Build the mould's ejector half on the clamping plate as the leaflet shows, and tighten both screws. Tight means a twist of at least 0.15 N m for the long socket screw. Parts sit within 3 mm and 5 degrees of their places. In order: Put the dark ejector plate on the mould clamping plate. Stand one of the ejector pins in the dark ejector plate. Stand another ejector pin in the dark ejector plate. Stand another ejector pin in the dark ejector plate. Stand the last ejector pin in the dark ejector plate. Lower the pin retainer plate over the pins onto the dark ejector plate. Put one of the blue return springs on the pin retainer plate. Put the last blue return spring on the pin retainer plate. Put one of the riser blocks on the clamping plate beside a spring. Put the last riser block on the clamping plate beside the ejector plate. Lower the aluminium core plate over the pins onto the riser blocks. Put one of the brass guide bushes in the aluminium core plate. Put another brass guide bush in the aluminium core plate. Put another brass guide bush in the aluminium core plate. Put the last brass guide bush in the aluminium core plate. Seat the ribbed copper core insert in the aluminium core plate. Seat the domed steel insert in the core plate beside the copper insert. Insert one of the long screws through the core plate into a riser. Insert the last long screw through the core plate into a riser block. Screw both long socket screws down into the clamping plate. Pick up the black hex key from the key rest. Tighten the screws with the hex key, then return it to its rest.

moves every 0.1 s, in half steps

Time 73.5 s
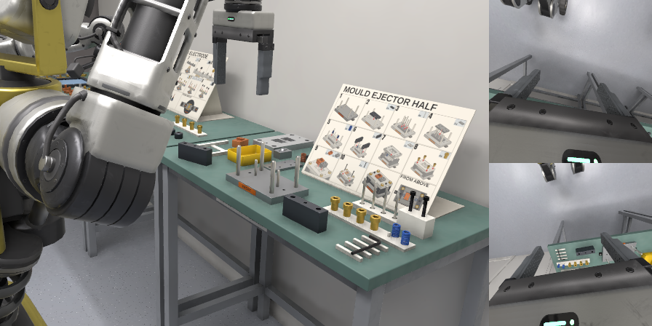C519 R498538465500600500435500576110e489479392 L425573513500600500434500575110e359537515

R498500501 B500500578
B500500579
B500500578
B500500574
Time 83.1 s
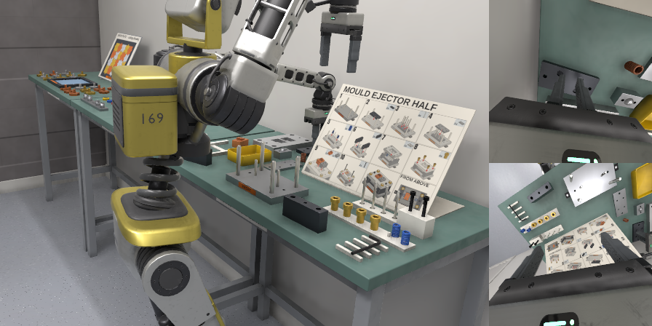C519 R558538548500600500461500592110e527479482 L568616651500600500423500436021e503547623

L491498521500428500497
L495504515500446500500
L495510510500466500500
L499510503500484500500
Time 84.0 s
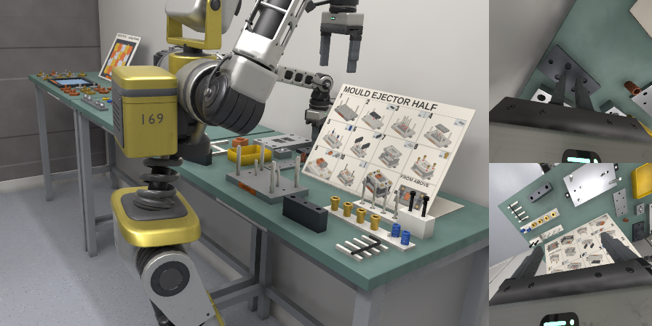C519 R558538548500600500461500592110e527479482 L567618654500600500450500413018e503548622

L497514499
L498512501
L500512500
L501508497
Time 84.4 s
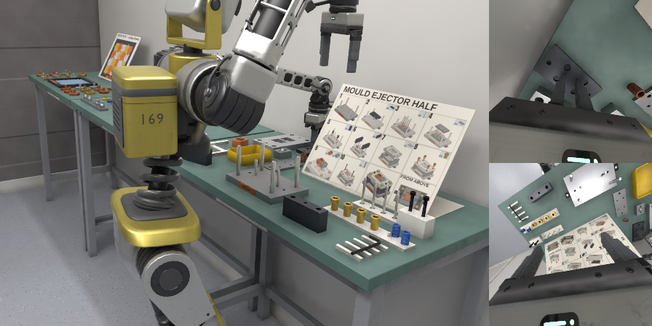C519 R558538548500600500461500592110e527479482 L566620654500600500450500413018e503549622

L497506492
L493506488
L491506482
L489506481
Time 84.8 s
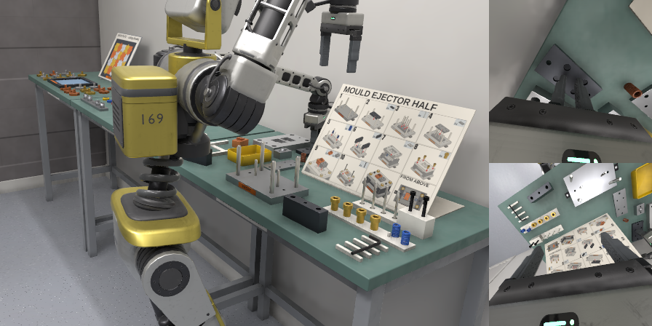C519 R558538548500600500461500592110e527479482 L565620652500600500450500413018e501548624

L488506479
L486506480
L488506479
L489506483
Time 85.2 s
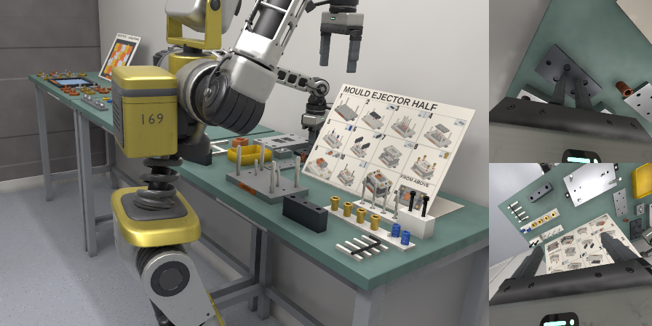C519 R558538548500600500461500592110e527479482 L563620648500600500450501413017e496545628

L493500488
L496492495
L497484499
L498482501
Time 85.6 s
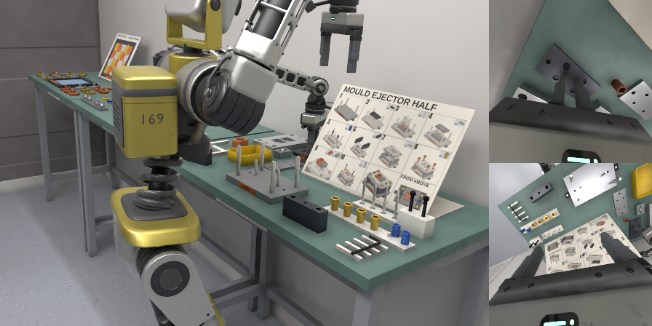C519 R558538548500600500461500592110e527479482 L562619646500600500450500413018e495544629

L500488500
hold
hold
hold
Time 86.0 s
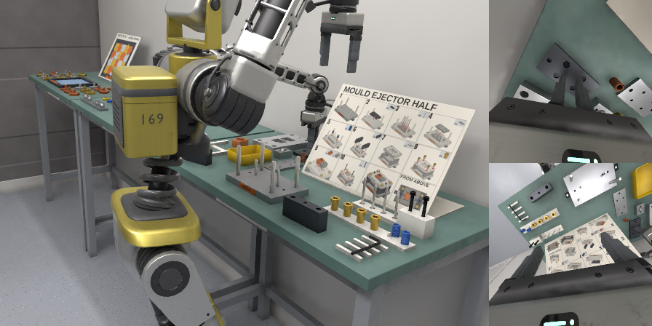C519 R558538548500600500461500592110e527479482 L562617646500600500450500413018e495543629

L500500500500486500507
L500500500500468500521
L503498501500448500500
L503498501500434500515
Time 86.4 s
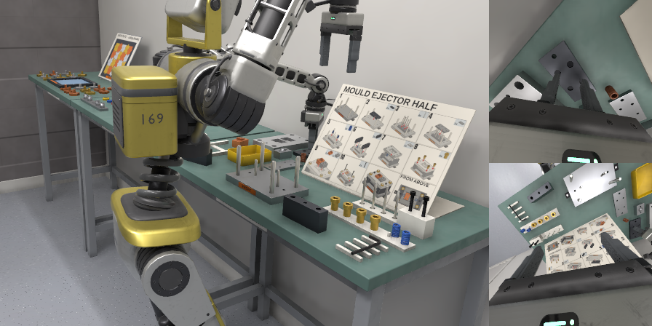C519 R558538548500600500461500592110e527479482 L562617646500600500477500403052e495543629

L500498500500428500500
L498498501500426500514
L499498503500426500500e503488497
L501498502500430500505
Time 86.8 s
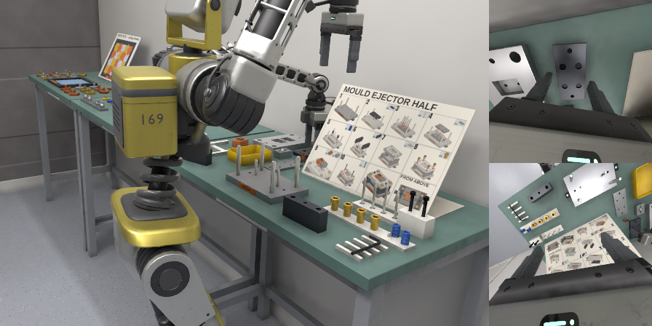C519 R558538548500600500461500592110e527479482 L562617647500600500531500405073e495542628

L503504501500448500500
L500512500500468500500
L500510500500484500500
hold
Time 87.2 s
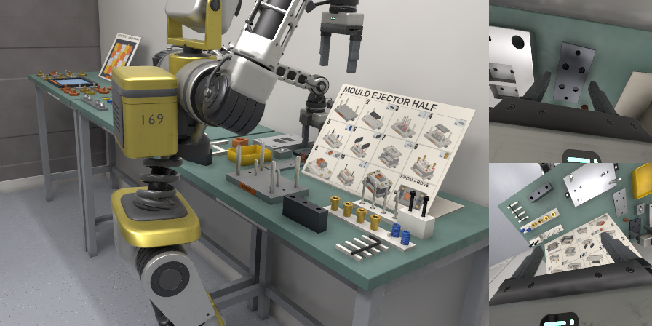C519 R558538548500600500461500592110e527479482 L562618647500600500551500414073e496542628

L500500500
hold
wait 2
L500510500
L502520499
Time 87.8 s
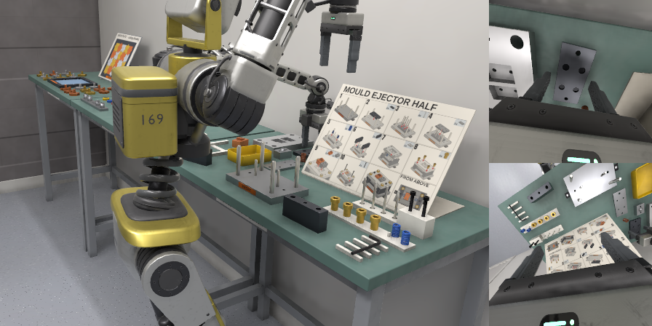C519 R558538548500600500461500592110e527479482 L562620647500600500550500414073e496542628

L502524499
L502520499
L500510500
hold
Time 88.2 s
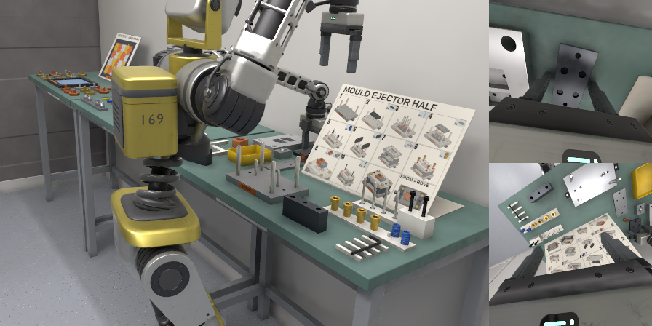C519 R558538548500600500461500592110e527479482 L563623647500600500550500413073e497545627

L498500501500500500473
hold
L500500500
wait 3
R506510493500504500496e514502491 L500484500
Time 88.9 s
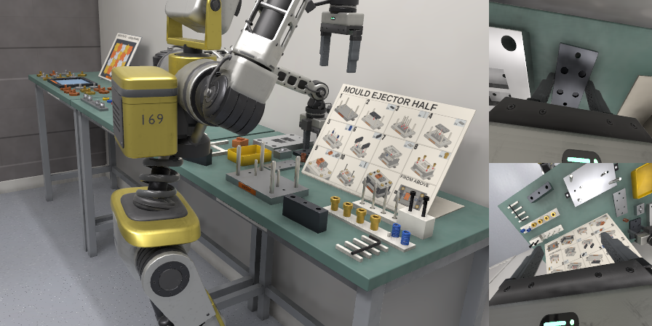C519 R558538548500600500461500592110e527479482 L563623647500600500550500413058e497544627

R516524486500508500483e529506481 L497464499
R532546471500512500500e550516467 L490432491
R546566457500518500484e565528457 L475408479
R554580450500524500500e577542448 L455410465
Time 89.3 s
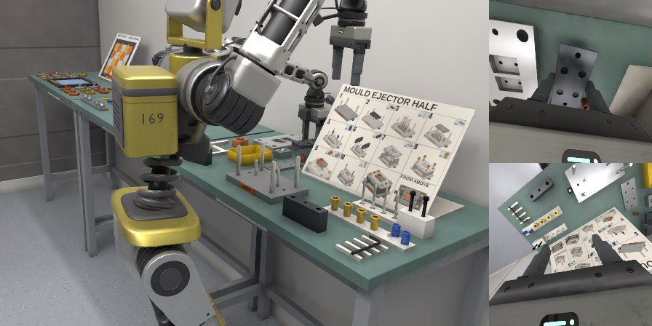C519 R565547542500600500470500595077e537483476 L560611645500600500550500413058e492537630

R559586446500526500485e584554443 L440426452500504500500
R559588446500526500500e581566442 L433442435498514501500
R561590445500526500484e573572445 L437452423498524501500
R562590447500526500500e562574449 L446464411498538501500
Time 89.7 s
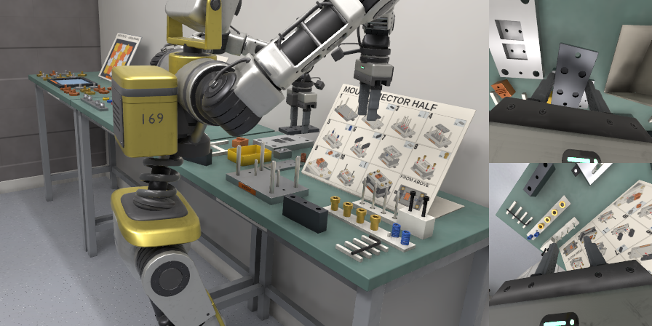C519 R577566531499600500489500599046e554496464 L547598632500600500542500409058e476528636

R561590445500526500485e551572453 L454470404500550500500
R561590445499526498500e543574456 L458476398500558500500
R559588446499526498492e534566464 L462478397500560500500
R550586456500520500500e526562473 L464478396498560501500
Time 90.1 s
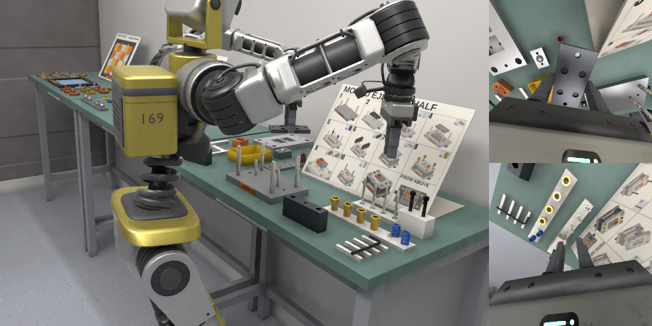C519 R590586519500600500509500600023e564512455 L537594611501600501503501400058e471525636

R537582467500514500500e521556482 L462478397498562501500
R521564482501510497500e515544490 L462478397500562500500
R506542493e508524499 L464478396500562500500
R500520500 L464480396499562503500
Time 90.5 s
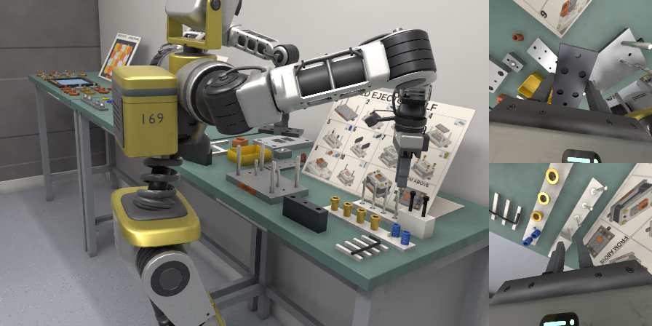C519 R596600515500600500516500599023e567521452 L529590589501600501459501409058e474521634

R500506500 L462486399499560503500
L465506404500556500500
L469526416500550500500
L479548437498536501500
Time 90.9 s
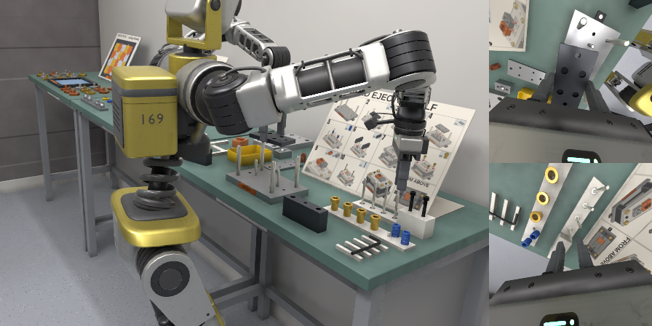C519 R596601515500600500516500599023e567521453 L522591570500600501426501433058e485518629

L485562461498522501500
L491558482498512501500
L497540492
L501518497
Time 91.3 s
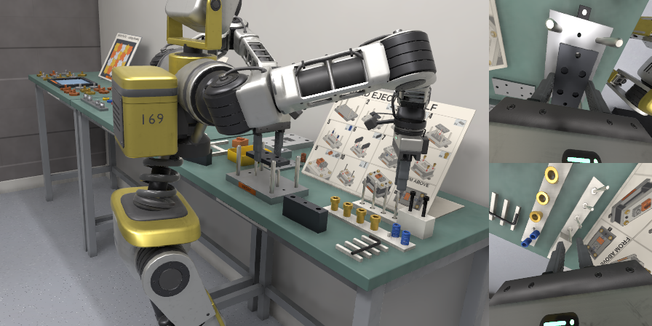C519 R596600515500600500516500599023e567521453 L520603564500600500419500442058e493524627

L499504498
hold
hold
L500496500500502500500
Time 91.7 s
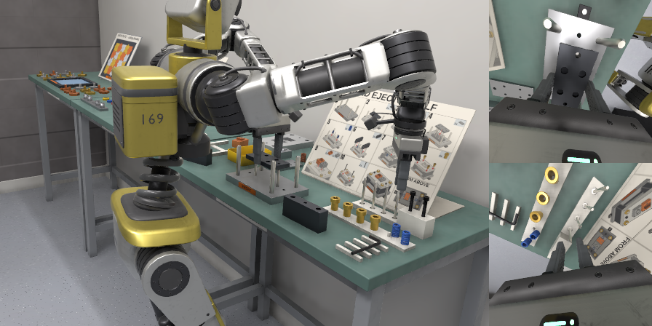C519 R596600515500600500516500599023e567521453 L520604564500600500419500442058e493524627

hold
L500502500e503496497
L500508500e505498496
L500510500
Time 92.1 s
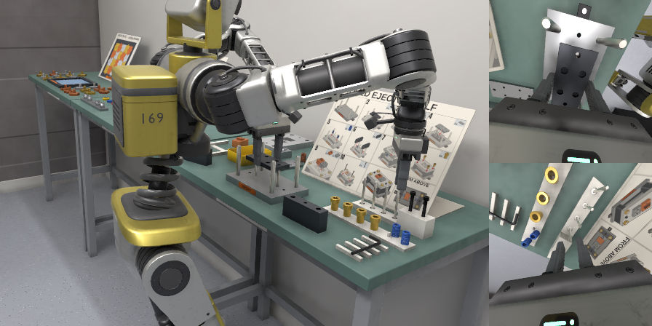C519 R596600515500600500516500599023e567521453 L520605564500600500418500442058e494524626

L500510500
hold
hold
L499496498
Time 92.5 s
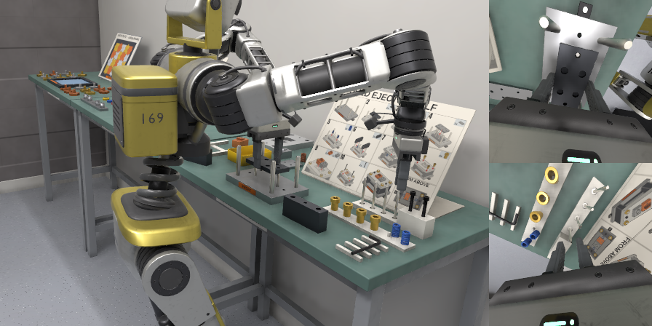C519 R596601515500600500516500599023e567521453 L520607564500600500418500442058e494525626

hold
R500504500 L500498500
R498518501 L500512500
R497534499 L500528500
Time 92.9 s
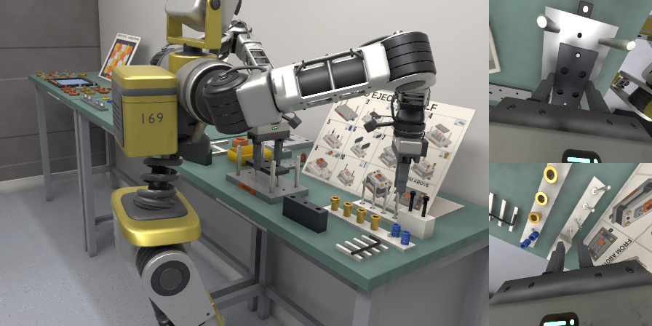C519 R595603515500600500516500599023e568522453 L520610564500600500418500442058e495526626

R499538498 L498538501
R500530500 L498540501
R498516501e504516500 L497530499
R500504500500500500500 L499516498
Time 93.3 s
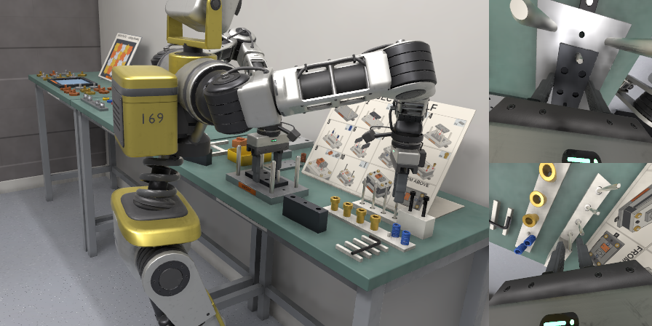C519 R595608515500600500516500599023e569525454 L520618564500600500418500442058e497531626

R499500498 L500506500
hold
hold
R500500500500500500477
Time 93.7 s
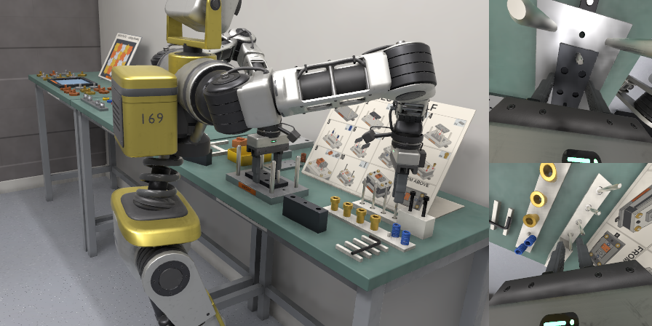C519 R595608515500600500516500599023e569526453 L520618564500600500419500442058e497532626

hold
hold
hold
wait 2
L500502500500500500510
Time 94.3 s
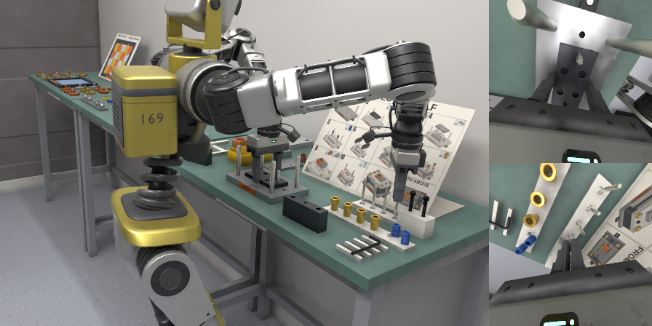C519 R595608515500600500516500599005e569526453 L520618564500600500419500442059e497532626

hold
hold
R500496500 L500496500
R500480500 L500484500
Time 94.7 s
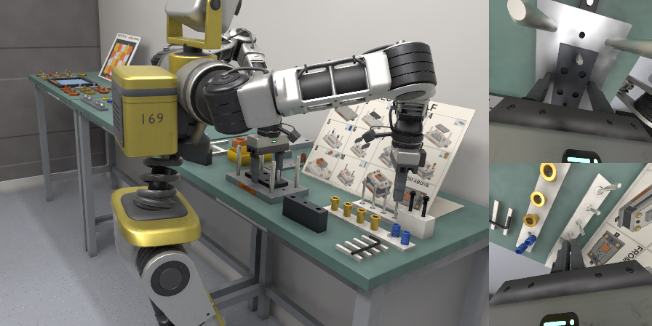C519 R595608515500600500516500599005e569526453 L520617564500600500419500442068e497532626

R494462502 L501470502
R474448512500496500500 L501454508500492500500e482468502
R448442521500492500500 L504448518500482500500
R415448536500486500500 L512462538500462500500
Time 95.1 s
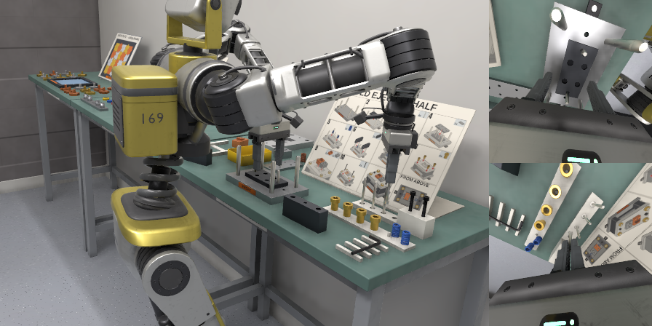C519 R588597518501600500512499599005e567520452 L521608567500600500424500434068e493526627

R391460545498484501500 L519484557500444500503
R380468551498482501500e488462536 L521500567500436500500
R378470551501482502500e486460543 L522508571500432500500
R379470553501482502500 L522510571500432500500
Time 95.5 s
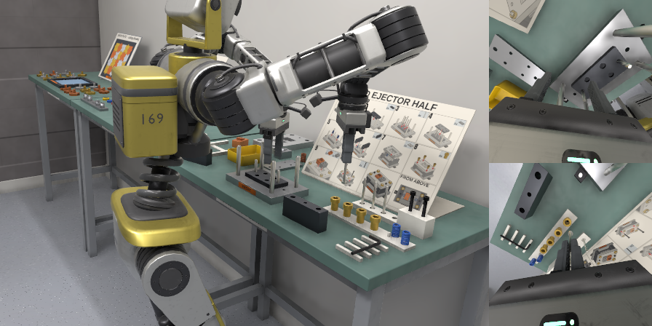C519 R562589529501600500499500600005e564512459 L525608581500600500464500407071e483527633

R380472557501484502500 L524508570500432500500
R388480571501488502500 L521510569500432500500e470506511
R397490585501492502500 L521510569500432500500e474506510
R408502596 L524508570500432500500e479506508
